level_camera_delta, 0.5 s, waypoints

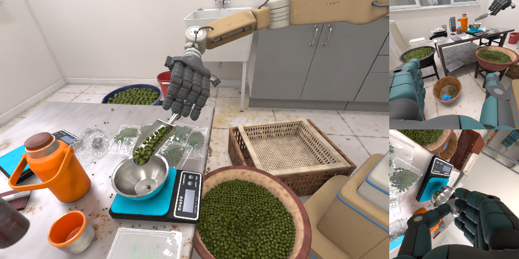R -60 289 469, -20 47 -86, 47 -72 -51, 8, tips 0 -22 179, 43 12 183, 14 12 183, -14 12 183, -43 12 182. L 404 416 -288, -84 28 46, 50 8 86, 156, tips 0 97 180, 43 -93 183, 14 -93 183, -14 -93 183, -43 -93 183. Camera 1096, -4 61 79, 100 6 0

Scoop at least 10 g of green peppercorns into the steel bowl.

R493483491513503486492t500521491i500491496m500490495r500488494l500491496 L500500500500500500500
